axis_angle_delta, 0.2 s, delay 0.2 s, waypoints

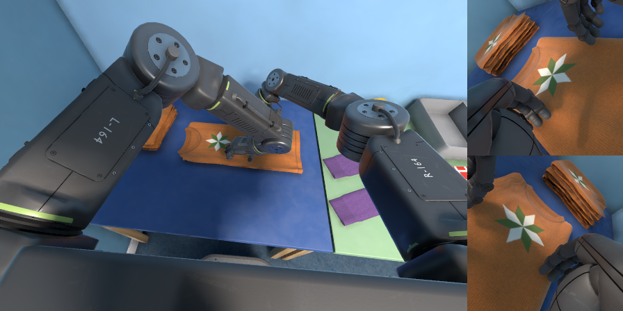R 604 1 825, -1 0 -100, 0 100 0, 45, tips 13 11 104, 18 68 106, 4 68 105, -10 69 102, -23 70 92. L 469 5 825, 0 0 -100, -40 -92 0, 45, tips 13 -11 105, 17 -68 105, 3 -68 105, -10 -68 102, -23 -70 92. Base. Head 4 57. Camera 124 5 1366, 54 4 -84, 8 -100 0

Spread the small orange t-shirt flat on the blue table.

right position: 0.1 0.0 -0.3; rotation: -0.45 -0.76 -0.48 0.1; thumb: 0.0 0.0 0.0; index: 0.0 0.0 0.0; middle: 0.0 0.0 0.0; ring: 0.0 0.0 0.0; little: 0.0 0.0 0.0
left position: 0.0 0.0 -0.2; rotation: -0.33 -0.59 -0.74 0.1; gripper: 4.5; thumb: 0.0 -0.1 0.0; index: 0.0 0.1 0.0; middle: 0.0 0.0 0.0; ring: 0.0 0.0 0.0; little: 0.0 0.2 0.0
base: 0.0 0.0 0.0
head: -0.3 0.0
